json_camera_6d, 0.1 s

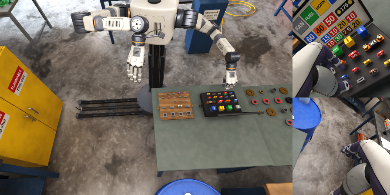R -28 -131 817, 4 50 86, -21 85 -48, 96, tips 15 -12 123, 21 106 124, 4 106 125, -13 107 122, -28 104 102. L 576 -76 1177, 4 56 83, -2 -83 56, 11, tips 15 -28 124, 16 -66 125, 6 -43 74, -10 -40 66, -21 -39 60. Base. Camera 2019, -4 -50 -86
{"right": {"position": [-0.028, -0.131, 0.817], "rotation": [0.977, 0.162, -0.140, -0.210, 0.849, -0.485], "gripper": 0.096, "thumb": [0.015, -0.012, 0.123], "index": [0.021, 0.106, 0.124], "middle": [0.004, 0.106, 0.125], "ring": [-0.013, 0.107, 0.122], "little": [-0.028, 0.104, 0.102]}, "left": {"position": [0.576, -0.076, 1.177], "rotation": [-0.999, 0.038, 0.027, -0.016, -0.827, 0.562], "gripper": 0.011, "thumb": [0.015, -0.028, 0.124], "index": [0.016, -0.066, 0.125], "middle": [0.006, -0.043, 0.074], "ring": [-0.010, -0.040, 0.066], "little": [-0.021, -0.039, 0.060]}, "base": [0.000, 0.000, 0.000]}

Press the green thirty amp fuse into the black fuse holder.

{"right": {"position": [-0.028, -0.131, 0.817], "rotation": [0.977, 0.162, -0.140, -0.211, 0.849, -0.485], "gripper": 0.096, "thumb": [0.015, -0.012, 0.123], "index": [0.021, 0.106, 0.124], "middle": [0.004, 0.106, 0.125], "ring": [-0.013, 0.107, 0.122], "little": [-0.028, 0.104, 0.102]}, "left": {"position": [0.575, -0.084, 1.165], "rotation": [-0.999, 0.036, 0.025, -0.016, -0.828, 0.560], "gripper": 0.011, "thumb": [0.016, -0.028, 0.124], "index": [0.016, -0.066, 0.125], "middle": [0.006, -0.043, 0.074], "ring": [-0.010, -0.040, 0.066], "little": [-0.021, -0.039, 0.060]}, "base": [0.000, 0.000, 0.000]}
